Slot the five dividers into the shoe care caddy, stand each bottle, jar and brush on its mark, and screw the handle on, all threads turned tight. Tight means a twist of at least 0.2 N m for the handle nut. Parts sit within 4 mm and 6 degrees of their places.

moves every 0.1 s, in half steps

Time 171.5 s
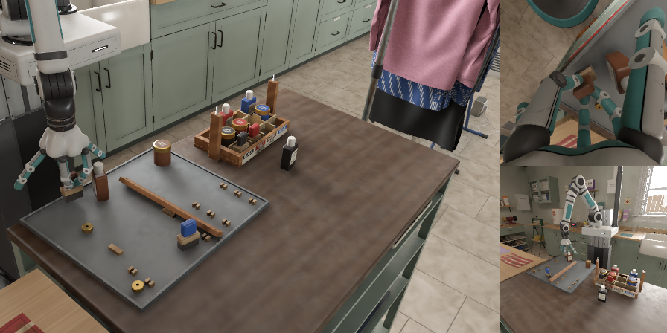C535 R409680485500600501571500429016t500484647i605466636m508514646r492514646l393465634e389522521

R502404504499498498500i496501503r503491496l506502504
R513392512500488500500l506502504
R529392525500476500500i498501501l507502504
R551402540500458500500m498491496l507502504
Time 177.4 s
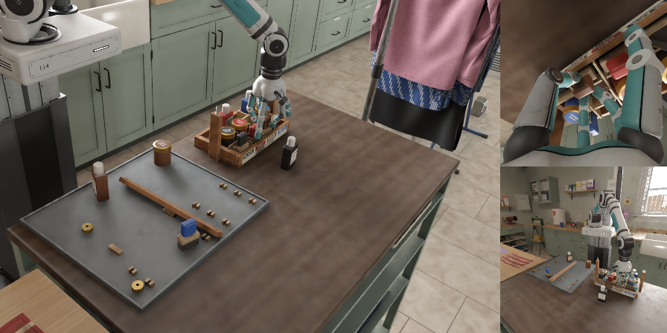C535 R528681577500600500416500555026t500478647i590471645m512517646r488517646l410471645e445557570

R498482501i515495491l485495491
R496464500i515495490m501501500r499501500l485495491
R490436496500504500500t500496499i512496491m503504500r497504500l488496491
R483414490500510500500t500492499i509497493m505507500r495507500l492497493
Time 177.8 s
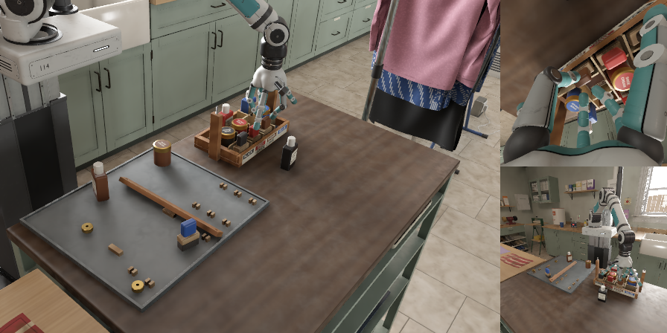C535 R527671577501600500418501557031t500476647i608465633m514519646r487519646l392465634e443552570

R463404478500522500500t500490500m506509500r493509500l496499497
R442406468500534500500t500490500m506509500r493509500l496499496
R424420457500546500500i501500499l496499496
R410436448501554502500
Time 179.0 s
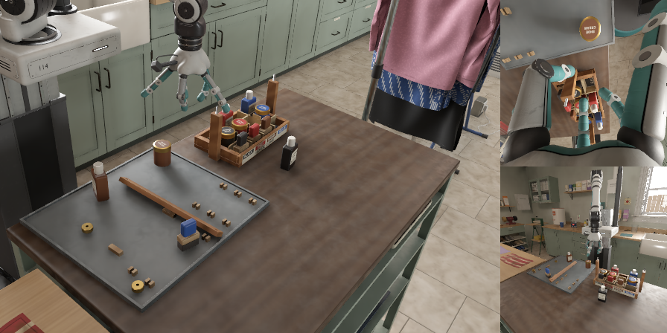C535 R470653543500600500528500596056t500464646i612464630m521529646r479529646l387464629e402516557

R413564451498552501500
R428576460500544500500
R450576473500530500500
R470564484498516501500
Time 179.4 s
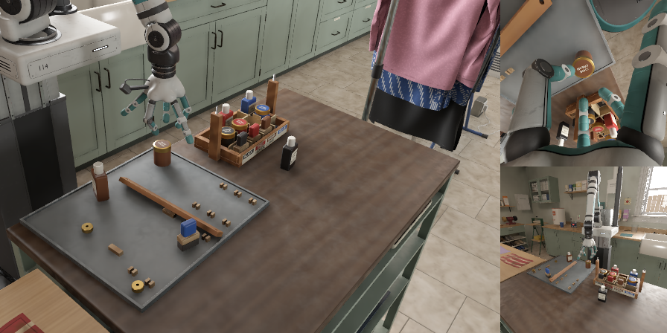C535 R457669535500600500554500584056t500464646i611464631m521529646r479529646l387464629e405518551

R484548492498506501500
R492532497500502500500
R495518498500502500500
R497510499
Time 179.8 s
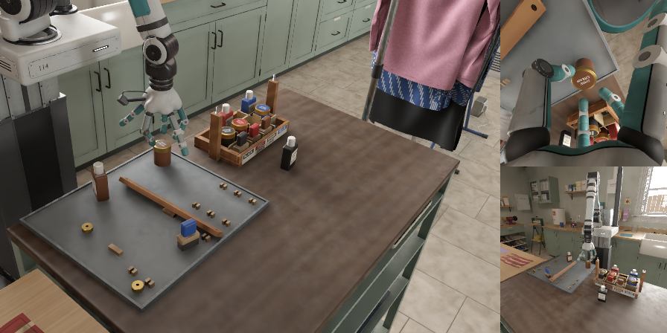C535 R456675534500600500556500583056t500464646i611464631m521529646r479529646l387464629e411522549

hold
hold
hold
R497506499
R497516499
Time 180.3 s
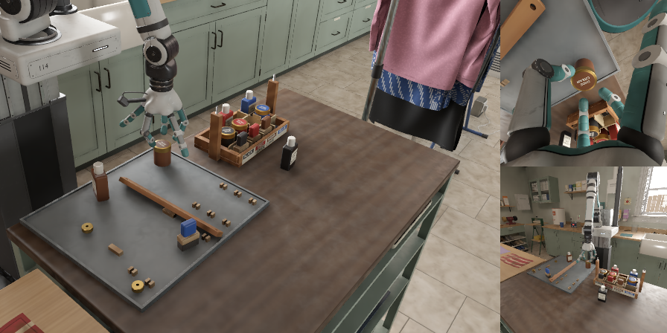C535 R456676534500600500556500583056t500464646i611464631m521529646r479529646l387464629e412523549

R498530501
R498536501t500501500m500499500r501499500
R497524499t500504500m498496500r503496500
R497508499t500504500
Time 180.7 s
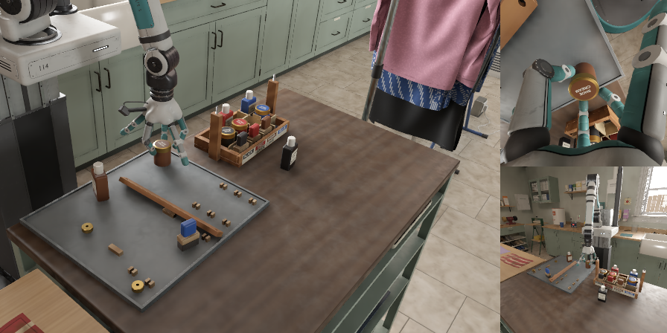C535 R456683534500600500556500583053t500466646i611464631m520528646r480528646l387464629e418527547

Rt500504500m498497500r503496500
Rt500504500m497497500r503496500
Rt500502500m497497500r503496500
Rt500501500m500499500r500499500
R497496499t500506498i500500499m498496498r503496498l502500502
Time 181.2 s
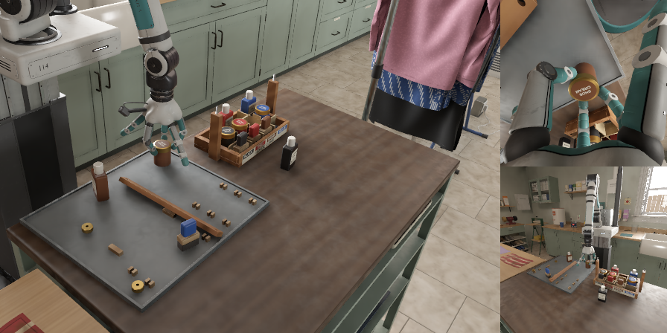C535 R456683534500600500556500583046t500469647i611464631m519525647r482524647l387464629e418527547

R497482499t500511495i497501502m495493496r505493496l506501505
R498462501t500514494i494502505m493491495r507491495l506502505
R506428509500506500500i495502504l506502505
R517400515500514500500i496501503m493491496r507490496l506502505
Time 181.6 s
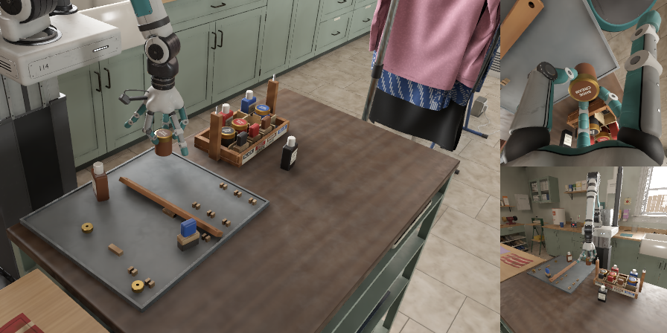C535 R457672536500600500559500581043t500470646i602467639m518524646r483524646l394465635e411522549

R535388527500526500500l506502505
R551392542500538500500i499500500r507490495l506502504
R568408555502550499500l506502504
R579424563502560499500l506502504
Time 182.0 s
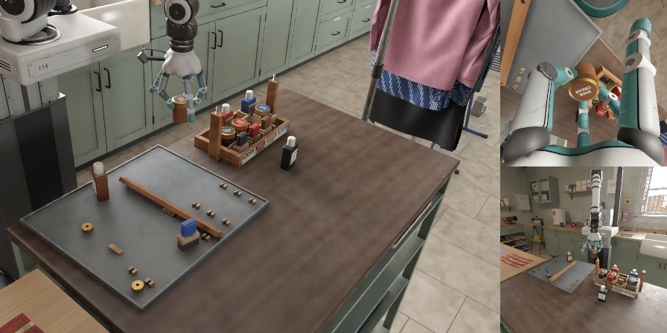C535 R470651546500600500581500559043t500470646i596469642m518524646r483523647l401468640e399515557

R591442569500566500500i503499498l507502504
R595460576500570500500
R599480579502572499500l504501502
R599496579502574499500l504502502
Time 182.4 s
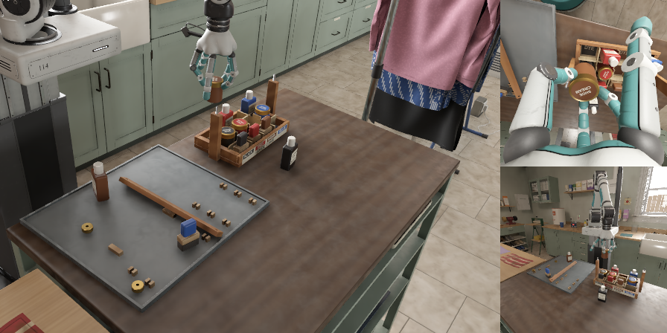C535 R491644563499600499600501509043t500470646i597468642m518524646r483523646l407470643e408519563

R596516577502574499500
R593534575501570497500
R584558568501564497500
R573574559501556497500
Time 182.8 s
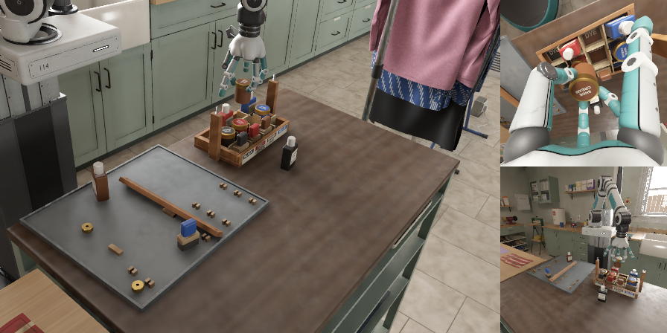C535 R511654579499600499591501459043t500470646i598468642m518524646r483523646l410471645e425531569

R551580542501540497500
R529576525501524497500
R511558511501512497500
R503540501
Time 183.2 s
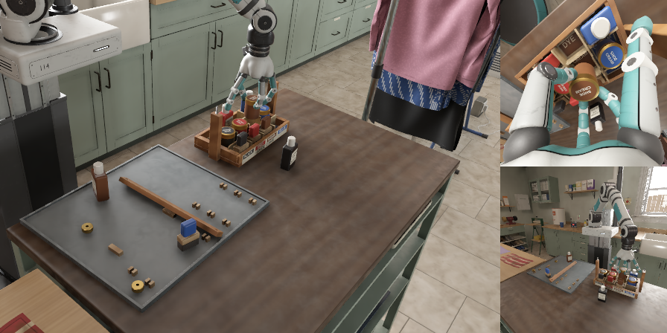C535 R517668584499600499583501445043t500470646i598468642m518524646r483523646l410471645e436543573

R499522498
R497512499
hold
hold
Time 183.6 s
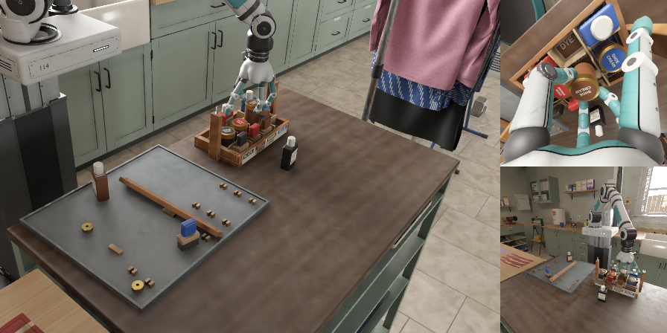C535 R517671584499600500583500445043t500470646i598468642m518524646r483523646l410471645e438545573

hold
R497506499501502497500
R497516499
R496528500
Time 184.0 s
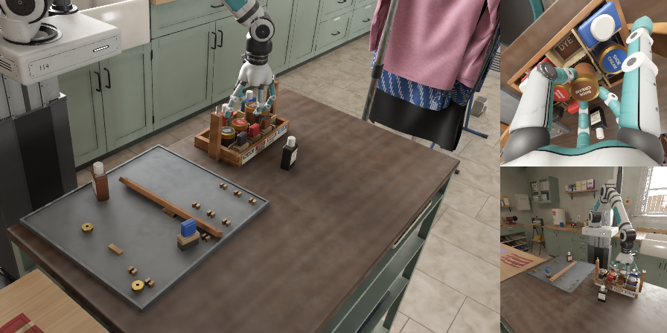C535 R517674584500600500583500444043t500470646i598468642m518524646r483523646l410471645e438546573

R497532499
R497532499
R497526499
R496516500
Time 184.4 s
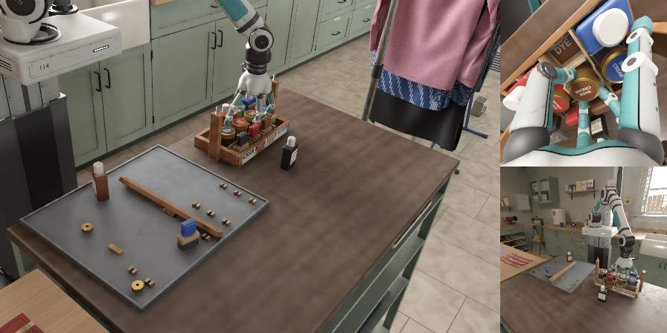C535 R517681584500600500583500444043t500470646i598468642m518524646r483523646l410471645e441550574

R496508500t500510496m495493497r505493496l501500500
Rt500503499i501500500m498498499r502497499
R497498499t500499500m500501500r500500501l499500500
Rr500501500l499500500
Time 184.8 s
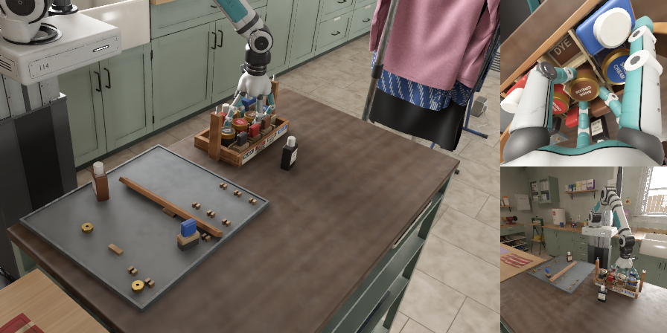C535 R517682584500600500583500444046t500469646i598468641m519526646r482525647l409471645e441551574

Rt500499500m500501500
Rt500499500i499500501m501501500r499501500
Rt500497500i500500501m502502500r498502500
Rt500496500i499500501m502503500r498503500
Rt500498500i503499498m501502500r497503500l495498497
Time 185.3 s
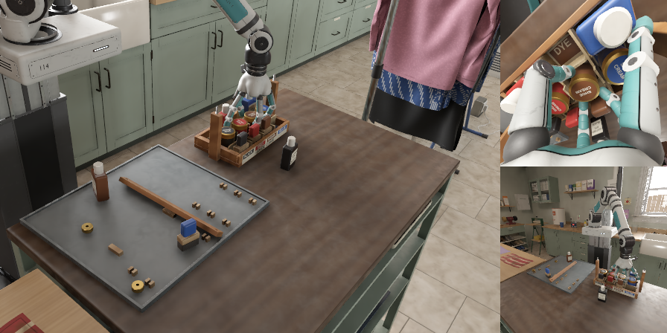C535 R517682584500600500583500444053t500465647i598468642m520528647r480527647l409471645e441551574

R496494502t500499500i507498495m501501500l487495492
R496482502i512496491l487495492
R497462499t500502500i512496489m499499500r502498500l483494487
R499430498t500505500m497496500r504495500
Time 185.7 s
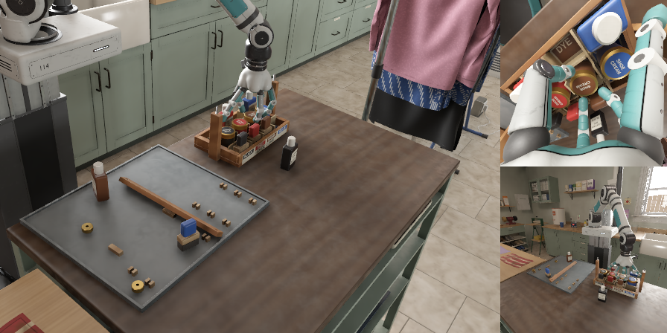C535 R517676584500600500583500444053t500466647i607465634m520528647r480527647l393465634e440549573

R500406496t500508500m495493500r506492500
R507398484500498500500t500510500m494491500r504495500
R517404467500494500500t500505500m497496500r504495500
R534426445498488501500t500505500m497496500r503496500
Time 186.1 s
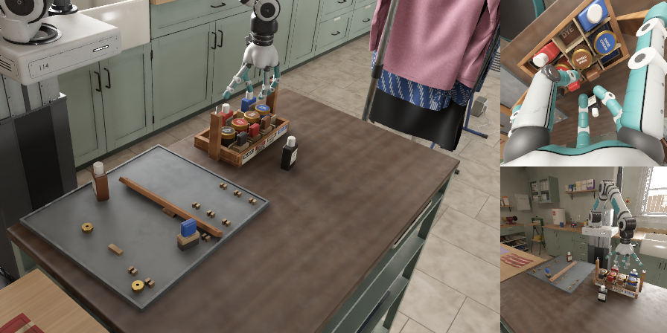C535 R521655579501600500585499447035t500475647i608465633m515521647r485520647l388463629e433539571

R549452428499484503500t500503499i504499496m498498499r503496499l500500501
R559484411501482502500t500501500i505499496m499499500r501498500l499500500
R562510403500480500500t500501500m499499500
R562532403499480498500i503499498
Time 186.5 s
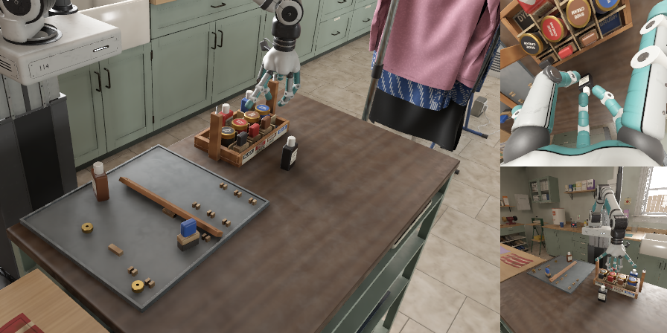C535 R534654560500600500592500460030t500477646i611464631m514519647r486518647l387463629e440547563

R558544409499480498500i503499497
R546548427499484498500
R533546448499490498500
R518538469499494498500
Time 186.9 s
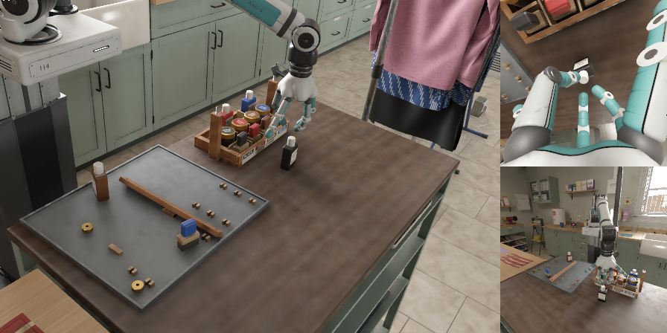C535 R544665546500600501595500470029t500478646i613464629m513518647r486518647l388464630e448564555

R508528484499496498500
R501516493
R498510496
hold
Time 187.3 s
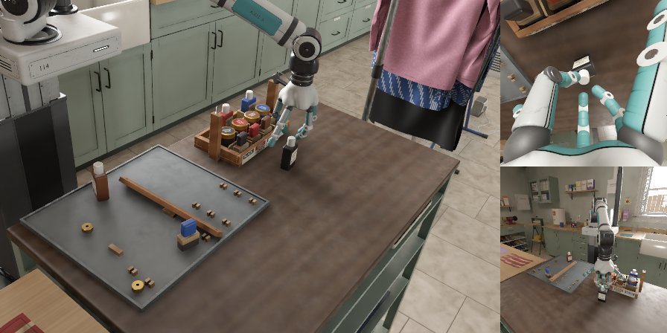C535 R545669544500600500596500471029t500478646i613464629m513518647r486518647l388464630e450569554

hold
hold
R496506502
R494516502500498500500
R494522502
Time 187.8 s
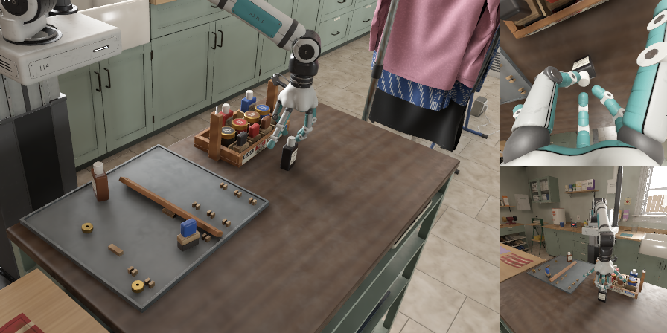C535 R545671544500600500596500471029t500478646i613464629m513518647r486518647l388464630e450570554

R496522502
R498520501
R496518500t500501500m499499500r502498499
R496510500t500505500m497496500r504495499
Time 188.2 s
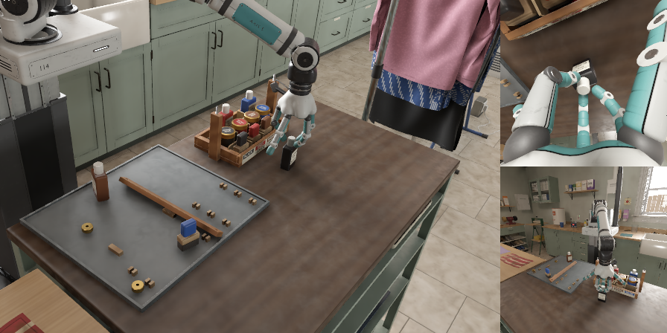C535 R545676545500600500596500472028t500478646i613464629m513518647r487518647l388464630e451573554

R497502499
R497498499t500505500m497496500r503496500
Rm497496500
Rt500499500m497496500r500501500
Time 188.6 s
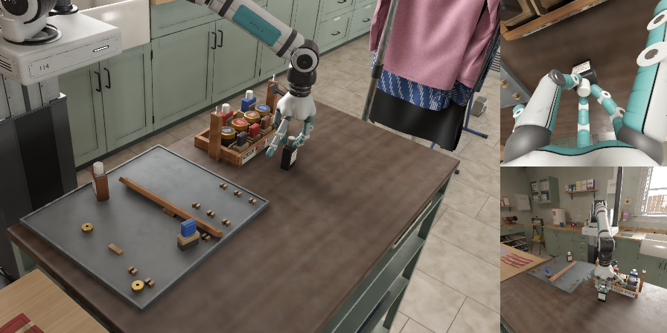C535 R545676544500600500596500472019t500482647i613464629m510514647r490514647l388464630e451573554

Rt500504498i499500501m498497498r502497498
R496496500t500509495i495501504m496495496r505494496l502501502
R496484500t500511494i494502505m496494495r506492495l506502505
R494464500t500510495i494502505l508502507
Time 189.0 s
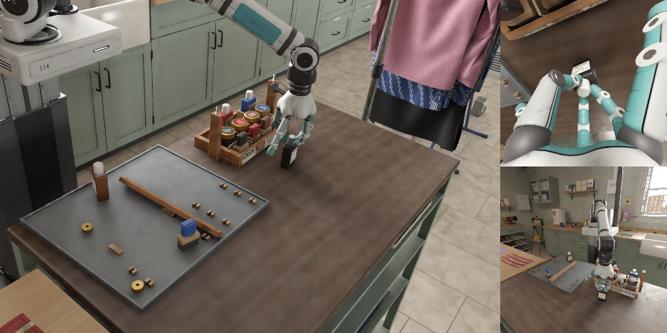C535 R545674545500600500596500472017t500483646i608465633m510513646r490514646l393465634e451572554

R477434507500502500500i494502505l507502506
R457412515i494502505m495493496l504501503
R433410525500502500500t500511494i494502504m494492495r505491495l503501502
R411424532501504502500t500513493i494502504m493491494r506489494l502501501
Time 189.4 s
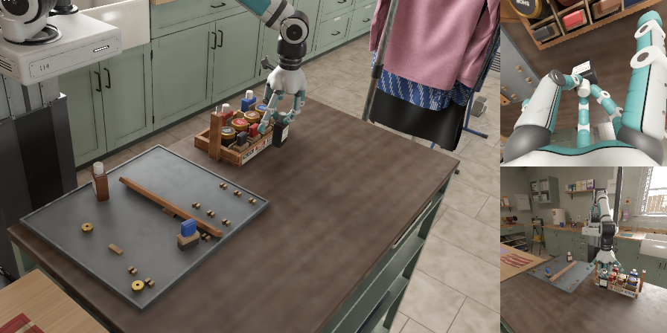C535 R534658549501600500595499470017t500484646i601467639m510513646r490513646l400468640e443554556

R398438537499506503500i494502504
R391450540i493502504l499500499
R385464542501504502500i493502504
R381478542501506502500
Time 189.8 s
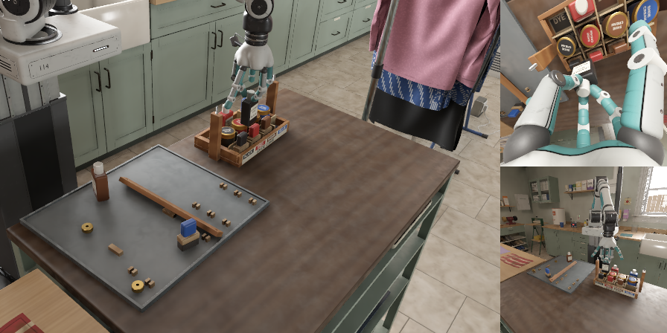C535 R511648557500600500594500466017t500484646i593470643m509513646r490513646l405469643e427532560

R385500540501506502500i496501502
R393520539501506502500
R417540529
R445552518500502500500i498501501
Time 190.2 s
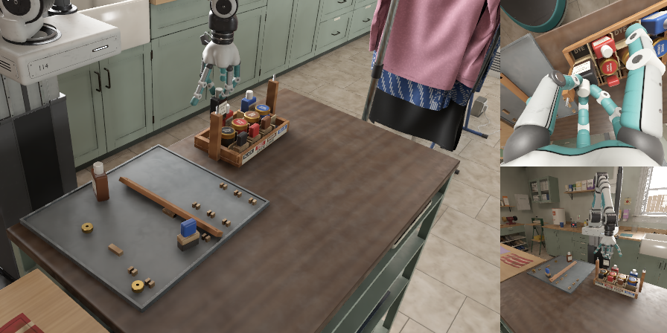C535 R490655565500600500593500463017t500484646i591470645m509513646r490513646l405469643e415523564

R471548509
R486534503
R494520500
R496510500
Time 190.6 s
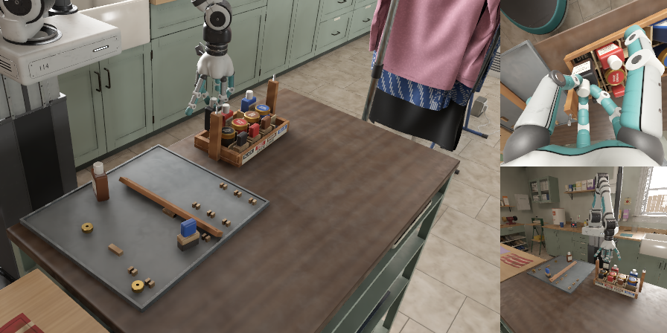C535 R488662565500600500593500463017t500484646i589471645m509513646r490513646l405469643e418525564

hold
hold
R497498499
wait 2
R497506499
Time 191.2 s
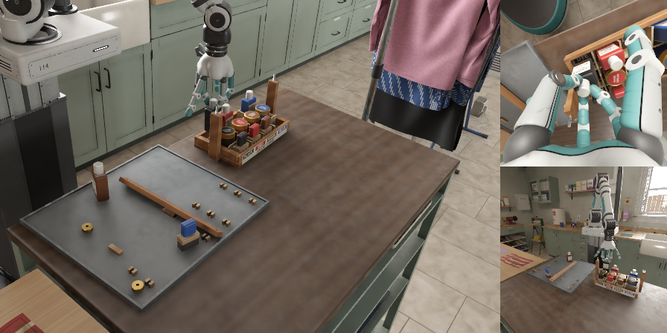C535 R488663565500600500593500463017t500484646i589471645m509513646r490513646l405469643e418525564

R497516499502502499500
R498526501
R498532501500500500500
R496532500
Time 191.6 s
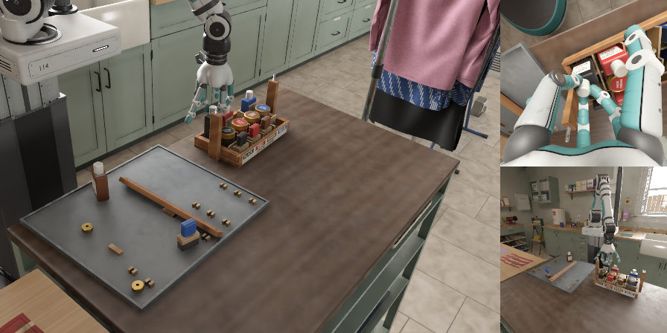C535 R488669565500600500593500462017t500484646i589471645m509513646r490513646l405469643e422528564

R497528499
R497518499
R497508499t500510495m495493496r506491495l496498497
Rt500504498m498497498r502497498l498499499
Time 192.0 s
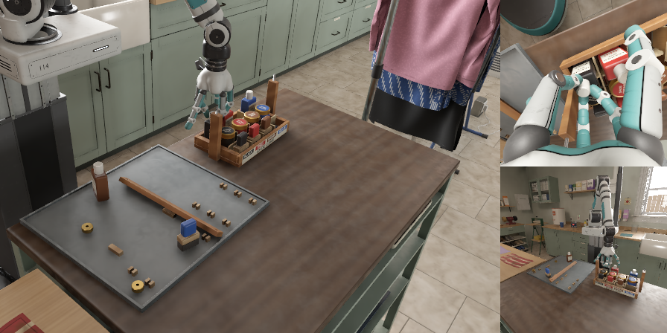C535 R488673565500600500593500462017t500484646i589471645m509513646r490513646l405469643e425530564

R496498500t500499500m500501500r500501500l499500500
Rr499501500
Rt500499500m500501500
Rm500501500r499500500
Rt500497500i504499498m502502500r498502500l496498497
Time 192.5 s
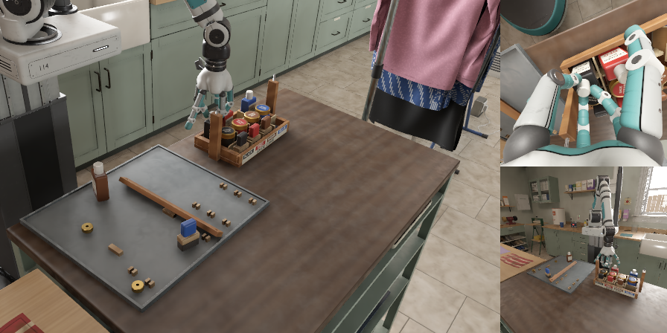C535 R488673565500600500593500462021t500482647i589471645m510515647r489515647l406470644e424530564

Rt500496500m502503500r497504500
Ri506498497r498503500l494498496
R497496499i512496492l488496491
R497484499i513496492m501501500l490497493
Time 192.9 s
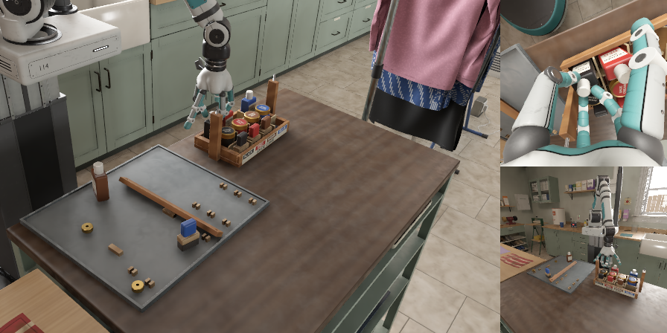C535 R488672565500600500593500462028t500478647i599468640m512518647r487518647l402468641e424530564

R497468499i512496491l487496490
R493440494i510497492l490497492
R487416488500498500500i507498494l493498495
R470410469500494500500i505498496l496499497
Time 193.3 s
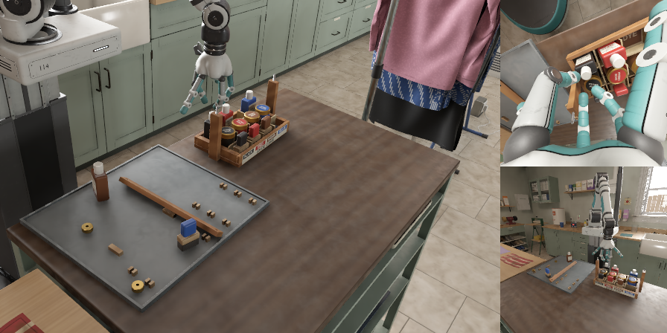C535 R486658563500600500593500464029t500478647i611464630m513518647r487518647l392465634e416524564

R451420449500490500500l496499496
R435440431500488500500l495498496
R424458419501486502500
R418474410501484502500
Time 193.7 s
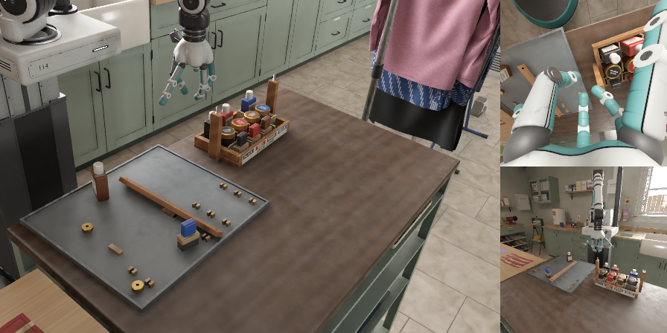C535 R472647547500600501596500473029t500478647i612463630m513518647r487518647l389464630e400515559

R416486409498482501500
R416498409498482501500
R415506407498482501500
R417514406498484501500
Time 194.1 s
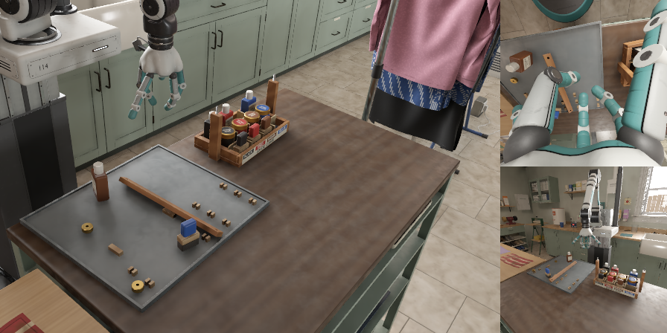C535 R455647527501600501599499486029t500478647i612463630m513518647r487518647l388463629e389512555

R416520409499484503500
R417528408499482503500
R418532410498482501500
R419538412498484501500
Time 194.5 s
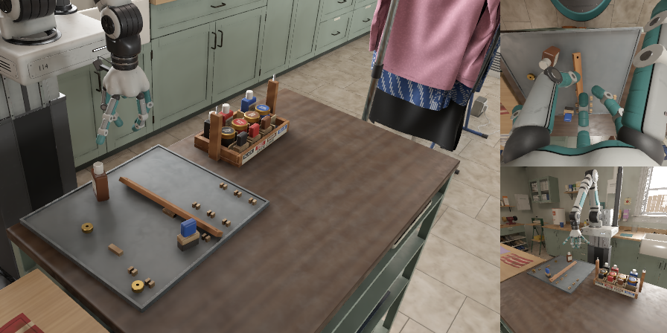C535 R437653508501600501600499499029t500478647i612463630m513518647r487518647l387463629e386512549

R422544415498486501500
R435546431498488501500
R451544449496490502500
R469538467496494502500
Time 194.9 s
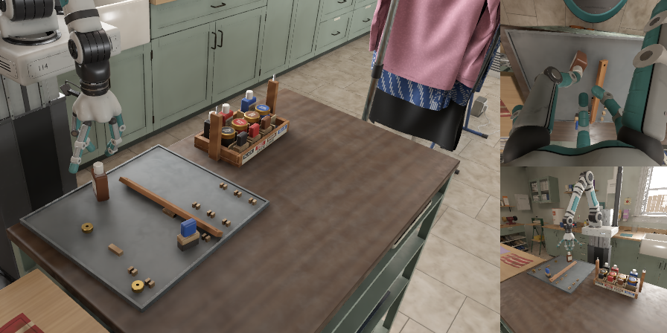C535 R425662494500600501600500507029t500478647i612463630m513518647r487518647l387463629e388515538

R482530482498496501500
R490520491
R497510497
R498504501
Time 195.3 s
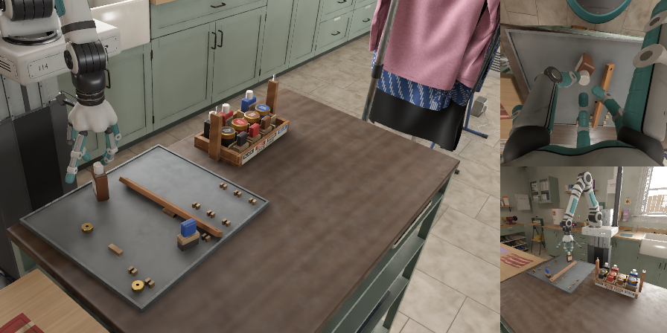C535 R424666492500600500600500508029t500478647i612463630m513518647r487518647l387463629e390517534

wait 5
R498500501
hold
hold
hold
R500506500
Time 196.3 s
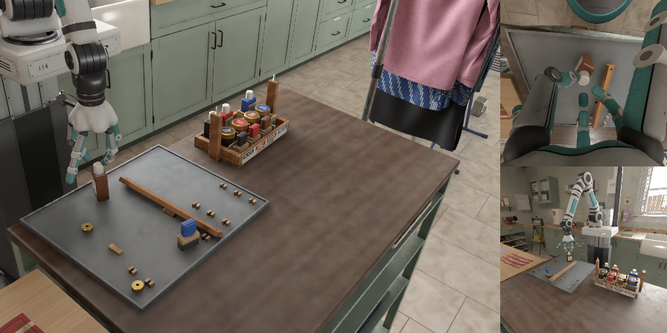C535 R424667492500600500600500508029t500478647i612463630m513518647r487518647l387463629e390517533

R500516500
R498522501500498500500
R498522501
R498522501
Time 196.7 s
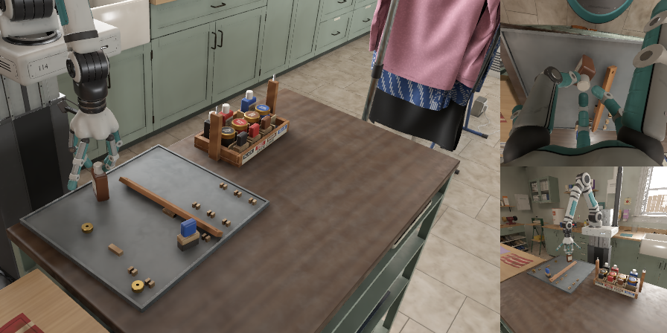C535 R424672492500600500600500509029t500478647i612463630m513518647r487518647l387463629e393519530

R498520501t500502500m499498500r502498500
R498512501t500505500m497496500r503496500
Rt500505500m497496500r503496500
R496500502t500505500m497495500r504495500
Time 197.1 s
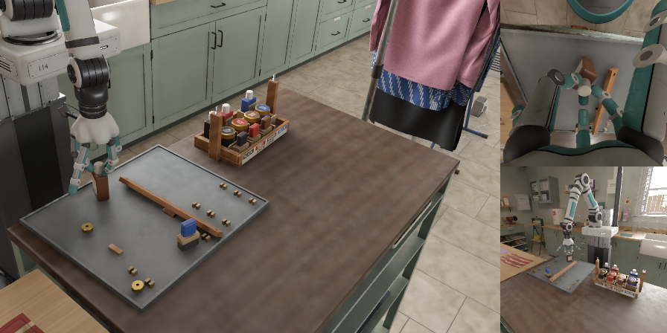C535 R424674492500600500600500509021t500482647i612463630m511515647r489515647l387463629e395521528

Rt500502500m497495500r504495500
Rt500500499m500499499r504495499
Rt500507496m497496497r503497497l501501501
R498498501t500512494i497501502m495493495r505494495l505502504
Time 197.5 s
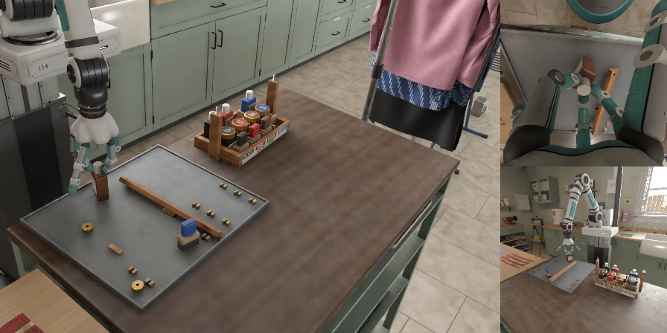C535 R424674492500600500600500509017t500482647i612464630m510514647r491512647l388464630e395521528

R498484501t500516491i494502505m492490493r506491493l506502505
R502468504500502500500t500514492i492503506l506502505
R515452520500506500500i495502504l506502505
R531440539500512500500t500513493i498501502m493490494l506502505
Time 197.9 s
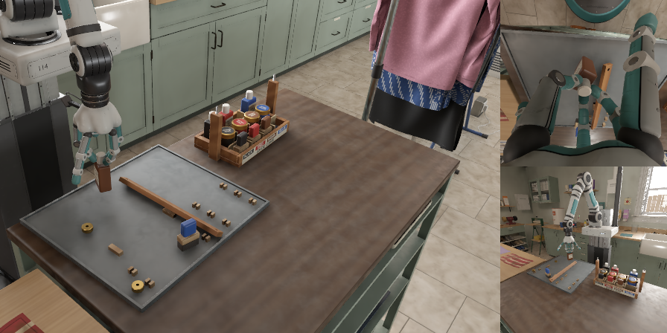C535 R427667495500600500600500506016t500484646i600468640m509514647r491513647l396466636e392518533

R549438562500520500500l506502504
R565442580500526500500i500500499m494489494l506502504
R572448587500528500500i499500500l507502504
R573454589502528499500i498501501l507502504
